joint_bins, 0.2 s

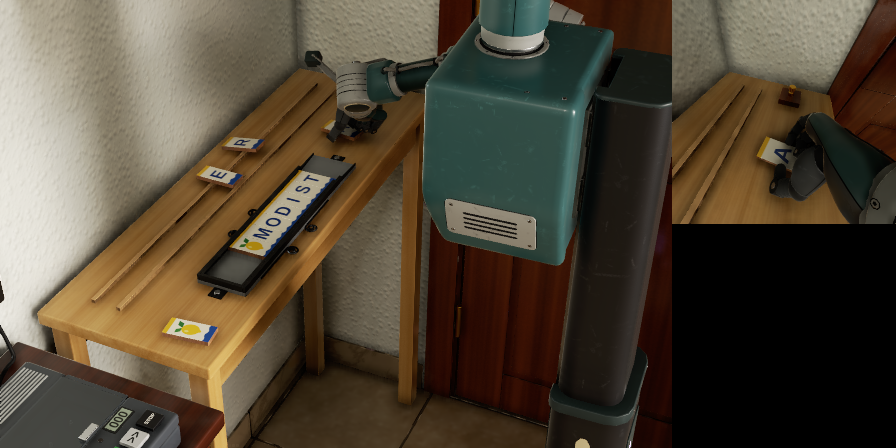R joints 18 61 -37 73 18 -62 132, 507 -589 4, 43 -7 -90, -17 -98 -1, 19, tips 17 23 107, 17 69 108, 6 44 69, -10 40 61, -21 40 55. Torso joints 785. Base. Camera -217 1095 1082, 33 -75 -58, -92 -39 -2

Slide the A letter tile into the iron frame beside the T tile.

116 141 126 154 121 130 153 11 128 128 128 128 128 128 128 128 127 128 128 127 128 128 127 128 128 128 128
